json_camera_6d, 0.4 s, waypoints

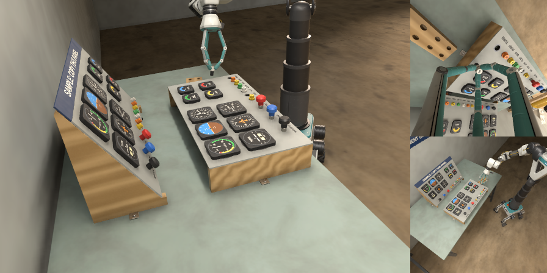R 29 -283 1316, 4 99 16, 41 13 -90, 12, tips 0 -13 199, 11 5 199, -12 4 199. Base. Camera 1392, -8 -85 -53
{"arm": {"position": [0.029, -0.283, 1.316], "rotation": [0.911, -0.106, 0.398, 0.409, 0.130, -0.903], "gripper": 0.012, "thumb": [0.000, -0.013, 0.199], "index": [0.011, 0.005, 0.199], "middle": [-0.012, 0.004, 0.199]}, "base": [0.000, 0.000, 0.000]}

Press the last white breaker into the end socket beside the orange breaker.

{"arm": {"position": [0.089, -0.282, 1.309], "rotation": [0.992, -0.113, 0.058, 0.083, 0.229, -0.970], "gripper": 0.000, "thumb": [0.000, 0.002, 0.194], "index": [-0.009, -0.006, 0.190], "middle": [0.008, -0.006, 0.190]}, "base": [0.000, -0.001, 0.000]}
